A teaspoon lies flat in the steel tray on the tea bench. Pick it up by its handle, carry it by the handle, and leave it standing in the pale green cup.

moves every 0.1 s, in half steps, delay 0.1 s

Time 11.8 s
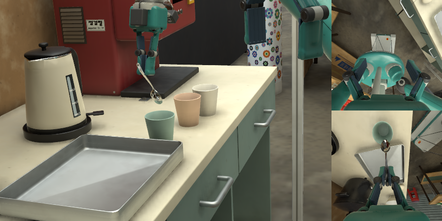C518 R485568547486596477586500449007e548509512 L533532405500600500460500591096e596490375

R514512533483500511500
R507508514492500506500
hold
hold
hold
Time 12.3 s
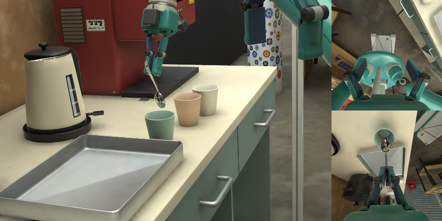C518 R488570553479592467586501449007e549515520 L533532405500600500460500591096e596490375

hold
hold
R500498500
hold
hold
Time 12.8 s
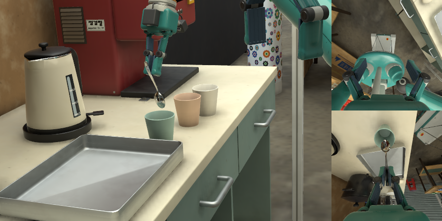C518 R488570553479592467586501449007e549515520 L533532405500600500460500591096e596490375

R500498500
hold
hold
R499518498
R498542496499502498500
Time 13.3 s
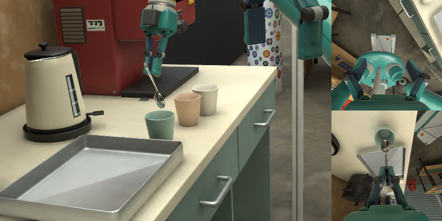C518 R488570553479592467586501449007e549515520 L533532405500600500460500591096e596490375

R497560495
R497568495
R498562496502500499500
R499548498
R500532500
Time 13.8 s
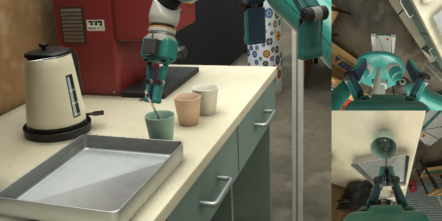C518 R487587552480592467585500448007e548517521 L533532405500600500460500591096e596490375

R502520499
R502508499
hold
hold
hold
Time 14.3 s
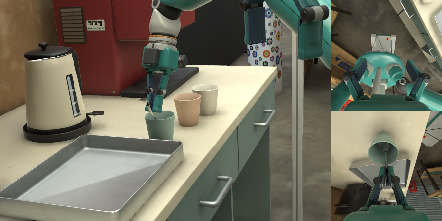C518 R487591552480592467585500448007e547518521 L533532405500600500460500591096e596490375

R501496502500500500514
hold
hold
hold
hold
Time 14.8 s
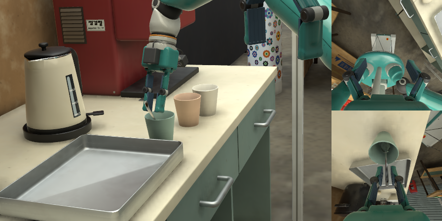C518 R487591552480592467585500448021e547518521 L533532405500600500460500591096e596490375

hold
R501496502500500500536
R505488506
R509474514500500500540
R517454525500500500540
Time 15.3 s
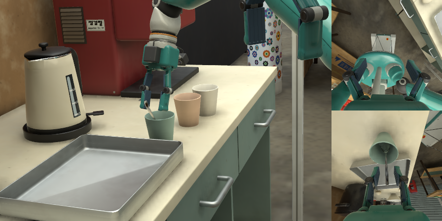C518 R487590552481592467585500448038e547518521 L532532405500600500460500591096e596490375

R522438536500500500540
R525426543500500500531
R525424543
R523436538
R518454527
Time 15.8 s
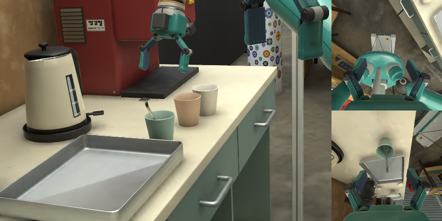C518 R494572563480593468585500448096e549520524 L533532405500600500460500591096e596490375

R509474514
R502492504
R500498500
hold
hold
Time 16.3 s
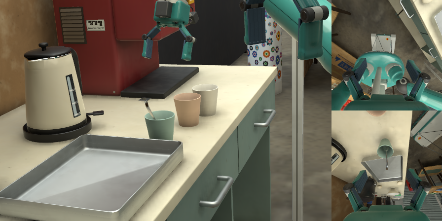C518 R495567566481593467585500448096e549524527 L533532405500600500460500591096e596490375

hold
hold
hold
hold
hold
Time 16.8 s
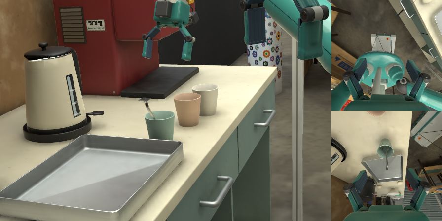C518 R495567566481592467585500448096e549524527 L533532405500600500460500591096e596490375

hold
hold
hold
hold
hold
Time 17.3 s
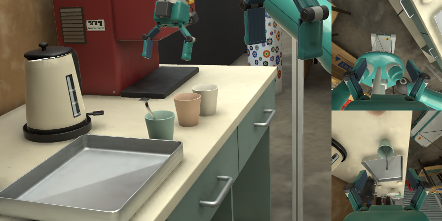C518 R495567566481592467585500448096e549524527 L533532405500600500460500591096e596490375

hold
